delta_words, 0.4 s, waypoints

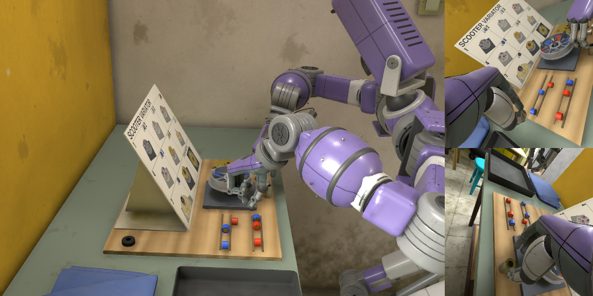R 139 582 1139, 0 100 0, -54 0 -84, 37, tips 15 21 124, 23 73 125, 6 73 125, -10 40 67. L 66 508 872, 0 100 0, 75 0 -66, 0, tips 16 -40 121, 17 -54 122, 6 -44 73, -10 -40 65. Base. Camera 657, 1 40 92, 100 -2 0

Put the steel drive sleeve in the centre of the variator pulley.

R down 1 open 1t500500500i500500500m500500500r500500500 L right 1 tipaway 0 open 14t499513503i498488503m500500501r500500501
